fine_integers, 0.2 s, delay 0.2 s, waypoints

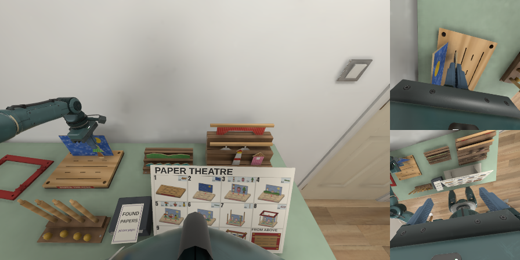R 416 -5 662, 0 0 -100, 0 -100 0, 110. L 570 454 134, 0 0 -100, -100 -1 0, 2. Base. Head 0 41. Camera 113 0 630, 75 0 -66, 0 -100 0
41639,-469,66190,-31407,15,-11,11000,56988,45387,13437,22320,-22090,55,227,0,0,0,13,7216

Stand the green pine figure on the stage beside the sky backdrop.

41681,-471,66175,-31407,16,-7,11000,57028,45329,12042,22321,-22081,48,32,6,37,1,122,7101
